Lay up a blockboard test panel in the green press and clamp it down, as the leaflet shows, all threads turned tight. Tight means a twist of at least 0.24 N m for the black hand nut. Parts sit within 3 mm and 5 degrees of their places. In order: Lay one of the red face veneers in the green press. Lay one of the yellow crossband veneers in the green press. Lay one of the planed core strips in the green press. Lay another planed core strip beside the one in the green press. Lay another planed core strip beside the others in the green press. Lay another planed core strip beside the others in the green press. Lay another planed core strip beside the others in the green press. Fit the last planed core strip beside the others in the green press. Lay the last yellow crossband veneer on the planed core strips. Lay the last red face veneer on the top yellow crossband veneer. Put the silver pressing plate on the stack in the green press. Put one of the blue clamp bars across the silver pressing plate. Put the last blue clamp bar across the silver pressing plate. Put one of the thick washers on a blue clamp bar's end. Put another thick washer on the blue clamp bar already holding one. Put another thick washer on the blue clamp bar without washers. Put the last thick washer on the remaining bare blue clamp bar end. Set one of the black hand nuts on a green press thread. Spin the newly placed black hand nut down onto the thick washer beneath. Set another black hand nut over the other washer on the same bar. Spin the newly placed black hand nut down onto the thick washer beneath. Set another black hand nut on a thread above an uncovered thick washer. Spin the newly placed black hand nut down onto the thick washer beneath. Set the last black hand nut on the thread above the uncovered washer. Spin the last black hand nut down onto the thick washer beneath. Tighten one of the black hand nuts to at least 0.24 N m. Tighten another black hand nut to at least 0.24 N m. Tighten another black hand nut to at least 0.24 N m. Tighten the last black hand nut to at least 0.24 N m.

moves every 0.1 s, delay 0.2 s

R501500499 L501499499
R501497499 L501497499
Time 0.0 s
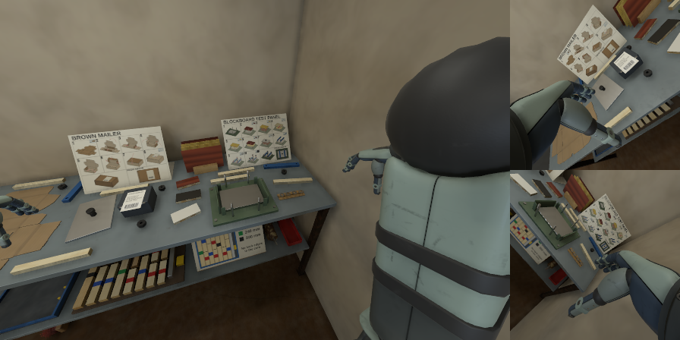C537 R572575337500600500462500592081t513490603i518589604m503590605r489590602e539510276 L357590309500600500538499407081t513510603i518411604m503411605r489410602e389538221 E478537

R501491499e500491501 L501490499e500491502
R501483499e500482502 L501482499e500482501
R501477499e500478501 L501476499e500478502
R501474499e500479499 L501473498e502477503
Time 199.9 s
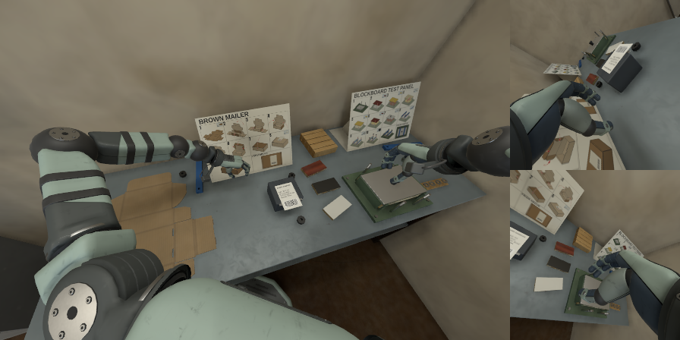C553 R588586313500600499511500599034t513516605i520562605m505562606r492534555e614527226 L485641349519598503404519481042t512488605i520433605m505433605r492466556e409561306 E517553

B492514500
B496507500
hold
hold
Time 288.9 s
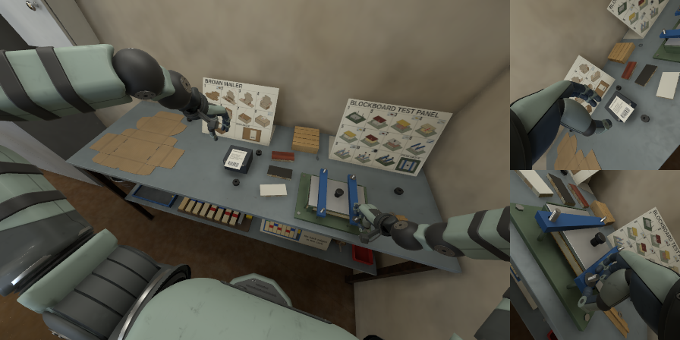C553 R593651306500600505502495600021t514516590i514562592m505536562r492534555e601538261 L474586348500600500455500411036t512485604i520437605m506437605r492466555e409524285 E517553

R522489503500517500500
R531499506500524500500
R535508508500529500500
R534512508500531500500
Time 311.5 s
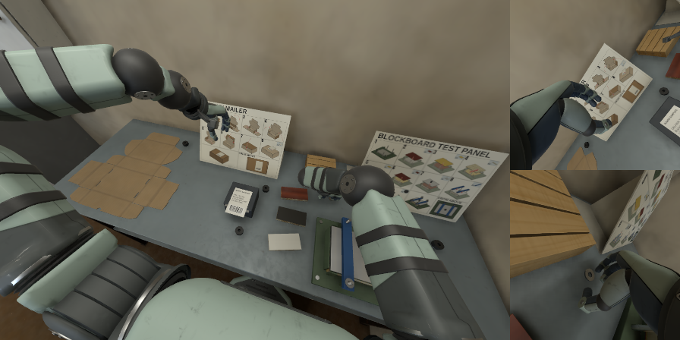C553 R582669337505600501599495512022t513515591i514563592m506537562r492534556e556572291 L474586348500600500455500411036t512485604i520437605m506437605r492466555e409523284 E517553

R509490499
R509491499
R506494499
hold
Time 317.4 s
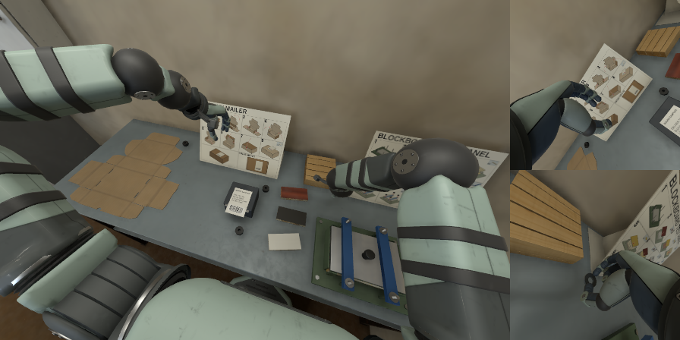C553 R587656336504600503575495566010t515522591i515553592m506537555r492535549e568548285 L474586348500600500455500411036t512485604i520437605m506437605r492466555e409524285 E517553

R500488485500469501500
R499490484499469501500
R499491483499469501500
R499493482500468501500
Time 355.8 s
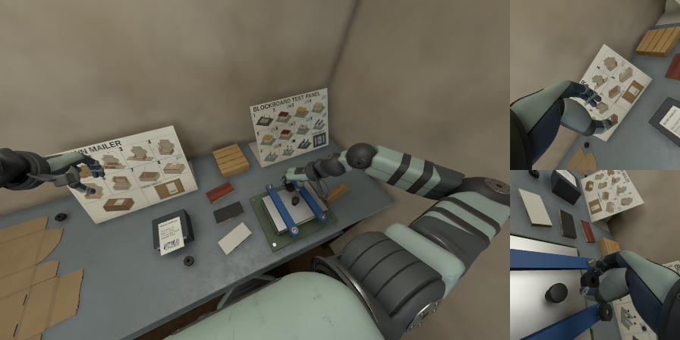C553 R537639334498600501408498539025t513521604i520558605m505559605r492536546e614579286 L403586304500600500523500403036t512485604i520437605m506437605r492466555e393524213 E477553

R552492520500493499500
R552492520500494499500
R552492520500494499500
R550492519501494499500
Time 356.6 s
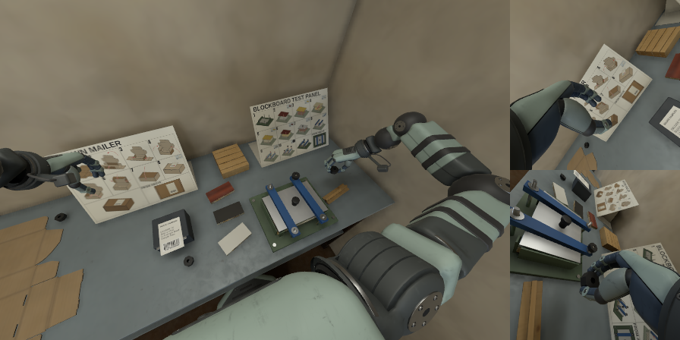C553 R583634351499600500402499518025t513521604i520558605m505559605r492536546e612572289 L403586304500600500523500403036t512485604i520437605m506437605r492466555e393524213 E477553

R508498502
R504498499
hold
hold
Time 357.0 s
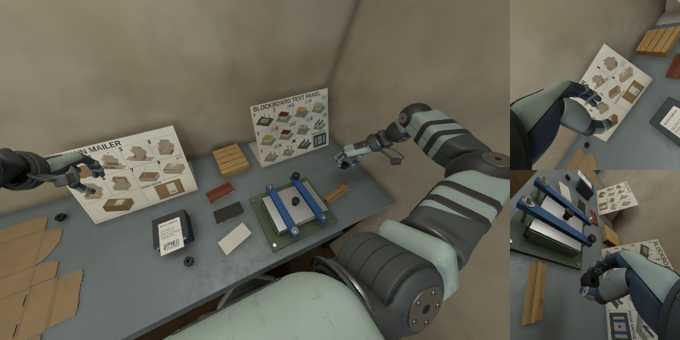C553 R591633355499600500401499515025t513521604i520558605m505559605r492536546e609565294 L403586304500600500523500403036t512485604i520437605m506437605r492466555e394524213 E477553

R499499499
hold
B498502500
B493509500
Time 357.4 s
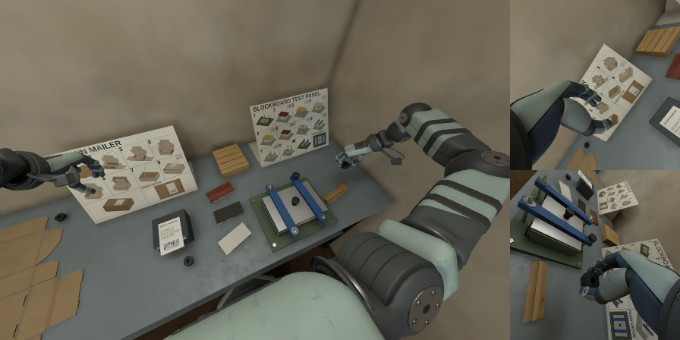C553 R592633355500600500401500515025t513521604i520558605m505559605r492536546e608565295 L403586304500600500523500403036t512485604i520437605m506437605r492466555e394524213 E477553

B485520500
B477530500
B471538501
B466544501
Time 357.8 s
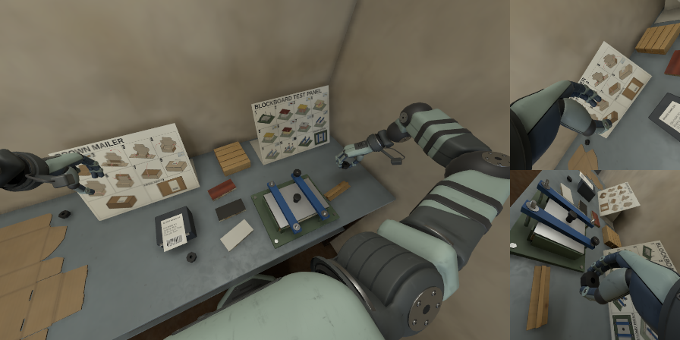C553 R591634354500600500401500515025t513521604i520558605m505559605r492536546e608565294 L402586302500600499523499403036t512485604i520437605m506437605r492466555e393524212 E477553

B463547501
B464547501
B466544500
B470539500
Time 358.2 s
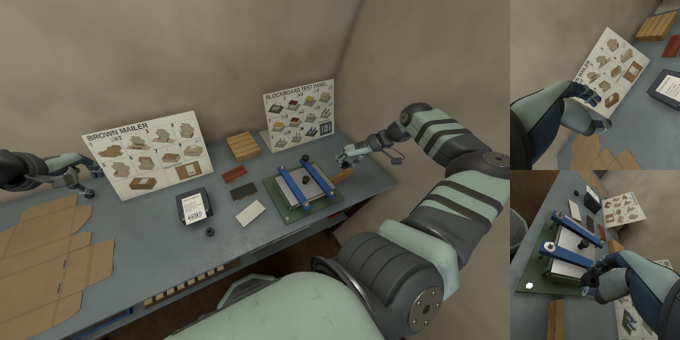C553 R592632355500600501401500515025t513521604i520558605m505559605r492536546e611565298 L403586303500600500523500403036t512485604i520437605m506437605r492466555e395524216 E477553

B475532501
B482523501
B491512500
hold
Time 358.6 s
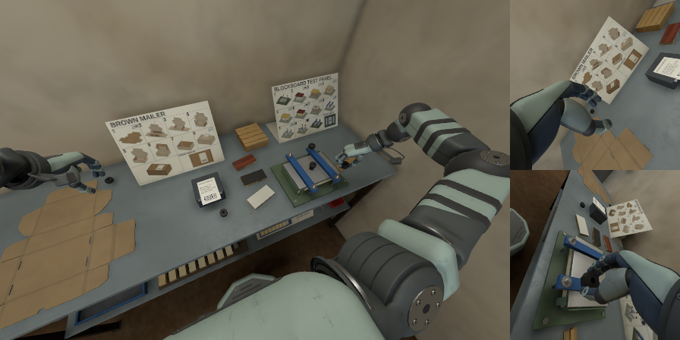C552 R592633356500600501401500515025t513521604i520558605m505559605r492536546e610565298 L403586304500600500523500403036t512485604i520437605m506437605r492466555e395524216 E477553

hold
hold
hold
hold
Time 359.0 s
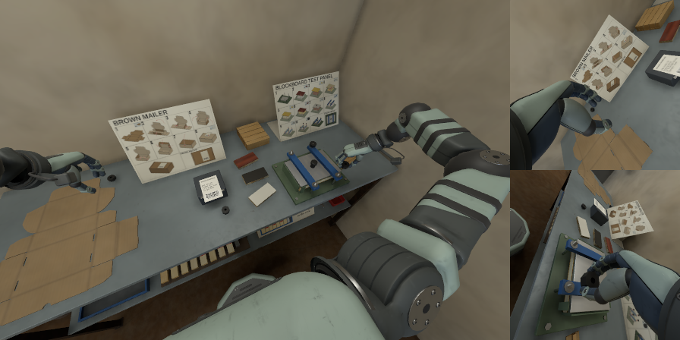C553 R592633355500600500401500515025t513521604i520558605m505559605r492536546e608565295 L403586304500600500523500403036t512485604i520437605m506437605r492466555e393523213 E477553

hold
hold
Rt500516495m501490496
hold
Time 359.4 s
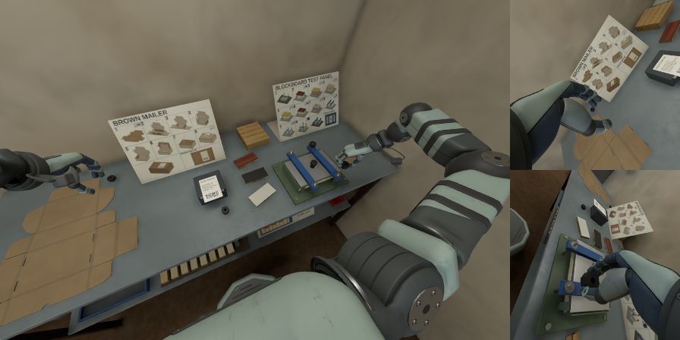C553 R592633355500600501401500515025t513521604i520558605m505559605r492536546e609565295 L403586304500600500523500403036t512485604i520437605m506437605r492466555e394524213 E477553

hold
R499505498
R498511497
R498512498
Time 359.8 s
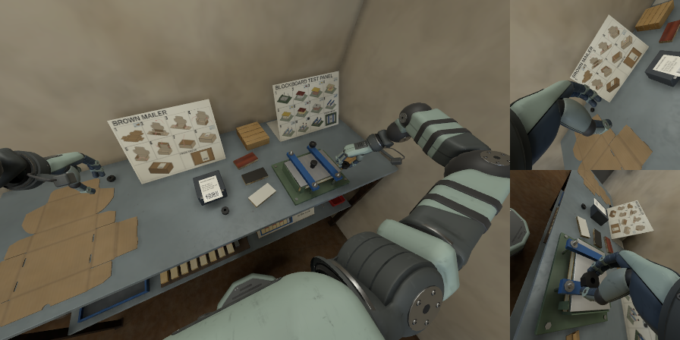C553 R592633355500600500401500515025t512520604i520557605m506559605r492536546e608565294 L403586304500600500523500403036t512485604i520437605m506437605r492466555e393524213 E477553

R499509499
R499505499
R499503499
hold
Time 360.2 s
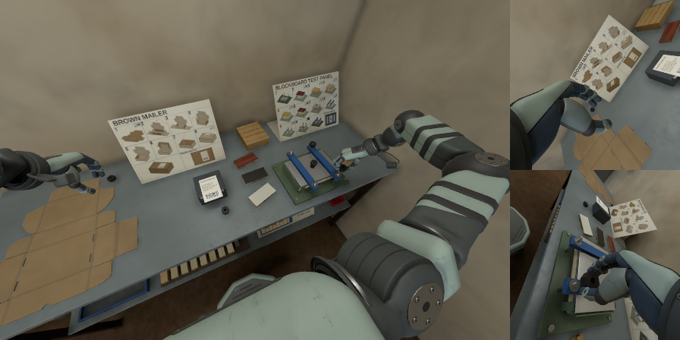C553 R591638355500600500401500515025t512520604i520557605m506559605r492536546e609566295 L403586304500600500523500403036t512485604i520437605m506437605r492466555e394524213 E477553

hold
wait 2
R499499498
R498498497
hold
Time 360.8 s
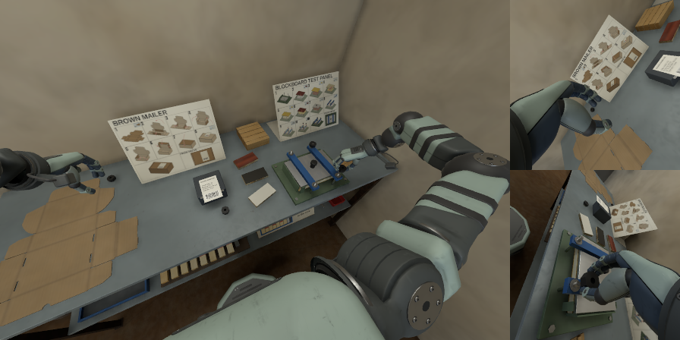C553 R591639355500600500401500515025t512520604i520557605m506559605r492536546e609567295 L403586304500600500523500403036t512485604i520437605m506437605r492466555e394524213 E477553

hold
Rt502517496i498492498
hold
hold
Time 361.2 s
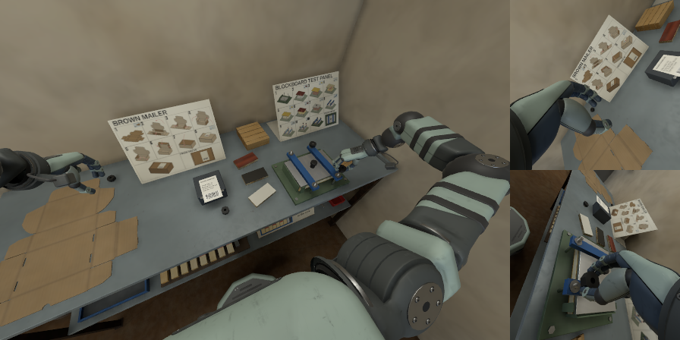C553 R591639355500600500401500515025t512520604i520557605m506559605r492536546e609567294 L403586304500600500523500403036t512485604i520437605m506437605r492466555e394524213 E477553

hold
hold
hold
hold
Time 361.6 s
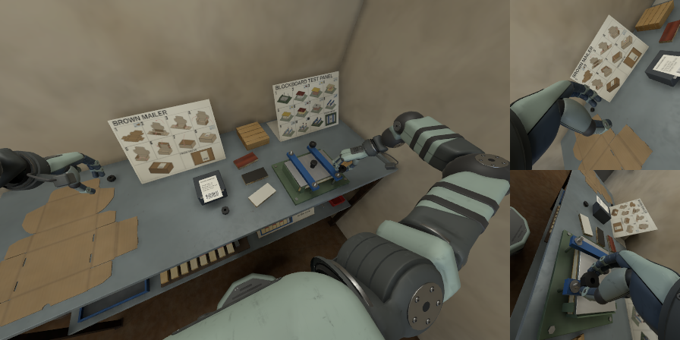C553 R591639355500600500401500515025t513520604i520557605m506558605r492536546e609567294 L403586304500600500523500403036t512485604i520437605m506437605r492466555e394524213 E477553

R500503497
R501507496
R501507497
R500505498
R500504498
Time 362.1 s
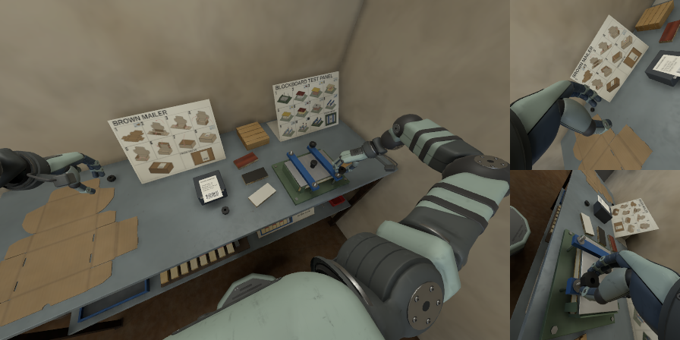C553 R591641354500600500401500515025t513520604i520557605m506558605r492536546e609568294 L403586304500600500523500403036t512485604i520437605m506437605r492466555e394524213 E477553

R499503498
R499502498
hold
hold
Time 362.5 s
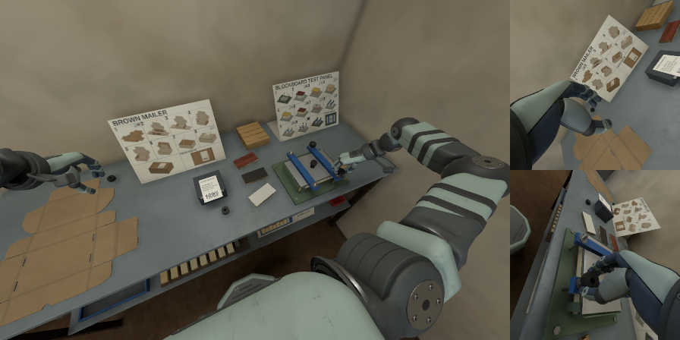C553 R591643354500600500401500515025t513520604i520557605m506558605r492536546e609568294 L403586304500600500523500403036t512485604i520437605m506437605r492466555e394524213 E477553

hold
R500501499
R500504499
R499505498
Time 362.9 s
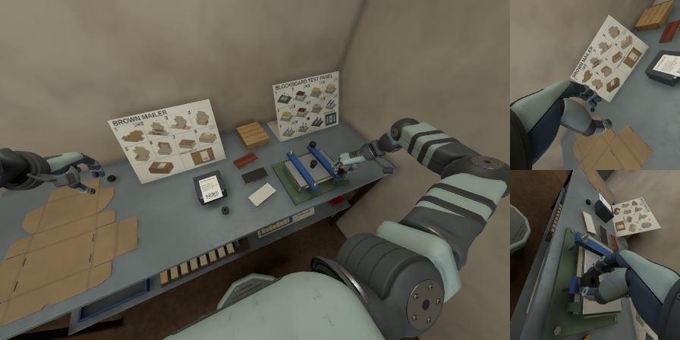C553 R591644354500600500401500515025t513520604i520557605m506558605r492536546e609568294 L403586304500600500523500403036t512485604i520437605m506437605r492466555e394524213 E477553

R499505498500504500500
R499503498499523499500
R499502498499543498500
R499502497500552499500e518556447
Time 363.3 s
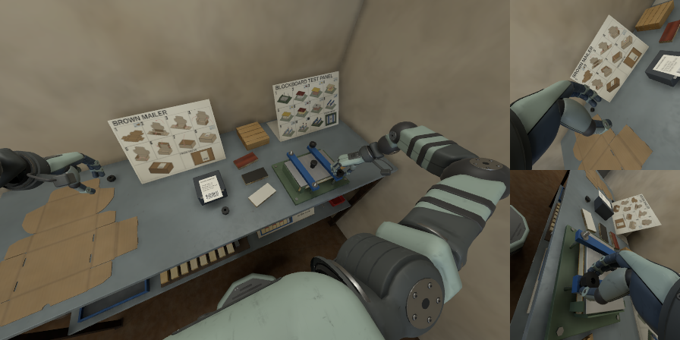C553 R591646354500600500402500522025t513520604i520557605m506558605r492536546e610569294 L403586304500600500523500403036t512485604i520437605m506437605r492466555e394524213 E477553

R499502498500554500500
R499503498500555500500
R499503498500555500500e497527479
R500503498499553500500
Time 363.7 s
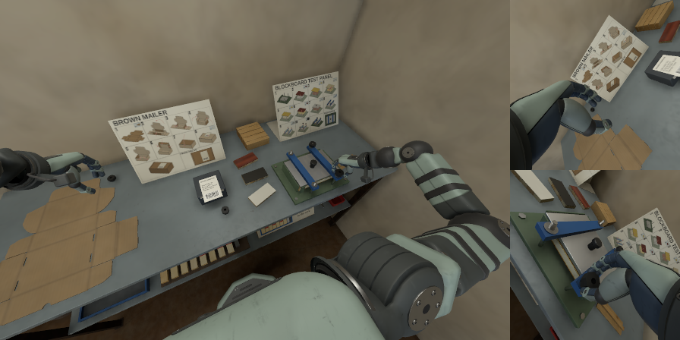C553 R591646355502600500447501585025t511520604i520557605m506559605r492536546e617589274 L403586304500600500523500403036t512485604i520437605m506437605r492466555e393524214 E477553

R500503497499550500500e497501511
R500503497500541499500
R500503496500530499500e497487523
R500503496499524500500e498479525
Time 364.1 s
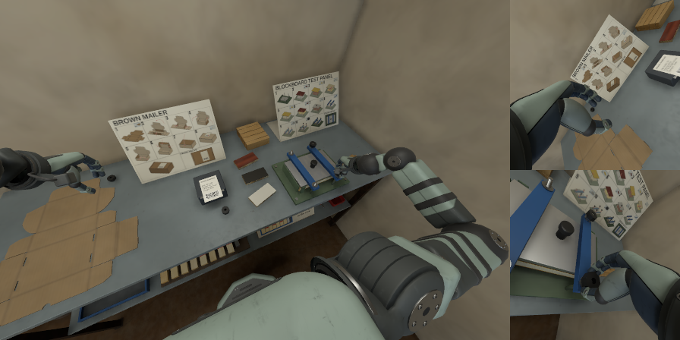C553 R591646355501600500521500598025t511521604i520557605m506559605r492536546e616595271 L403586304500600500523500403036t512485604i520437605m506437605r492466555e394524214 E477553

R501503496499523500500
R502503495499522499500t503512497i499494498m499492498
R502503495499514499500t501504499i500498499m500497499
Rt499500500i500499500m500501500
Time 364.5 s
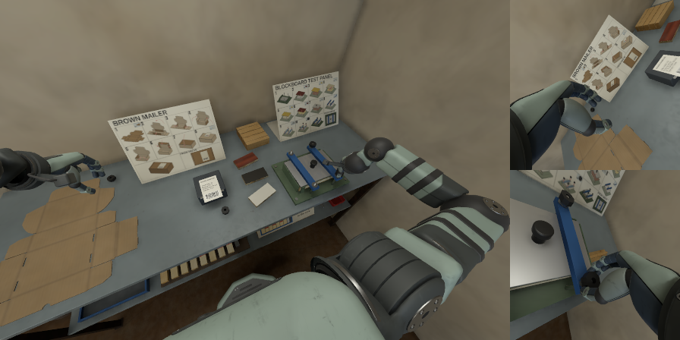C553 R591646355501600500554499584025t512521604i520558605m506560605r492536546e615585282 L403586304500600500523500403036t512485604i520437605m506437605r492466555e394524213 E477553

Rt499499500i499500500
Rt499499500i499500500
R502501496t499499500i499500500m500501500
Rt499497500i500502500m500502500
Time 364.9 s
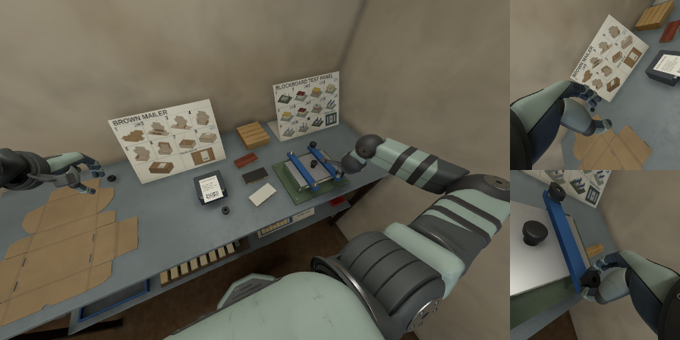C553 R591646355502600500561499579029t512520604i520560605m506562605r492536546e613575288 L403586303500600500523500403036t512485604i520437605m506437605r492466555e394524213 E477553

Rt500493500i500506500m500507500r500499503
Rt501490500i500510499m500509500r500499504
Rt501488500i500511499m500511500r500499504
Rt501488500i500510500m499511500r500499505
